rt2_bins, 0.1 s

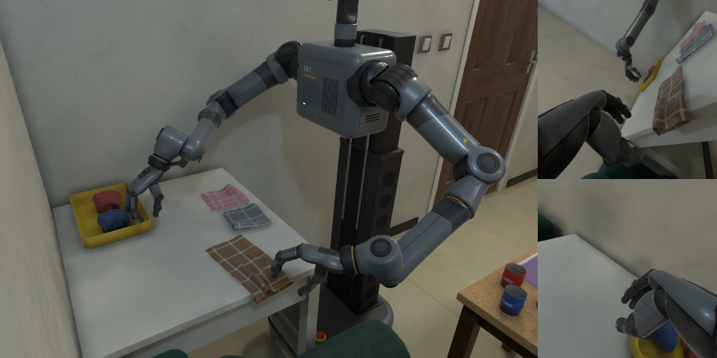R 678 -51 886, 0 11 -99, 100 5 1, 26, tips 17 25 123, 25 68 125, 6 68 125, -14 68 121. L 459 352 858, 55 -25 -79, -44 72 -54, 57, tips 17 -10 124, 27 -84 125, 6 -84 125, -16 -84 121. Base. Camera 861 925 1477, -46 -76 -46, -86 51 0

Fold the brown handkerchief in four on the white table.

0 128 128 128 128 128 128 185 128 128 128 128 128 128 128 128 128 128 128 128 126 127 123 119 118 121 104 128 128 128 128 128 128 128 128 128 128 128 128 128 128 128
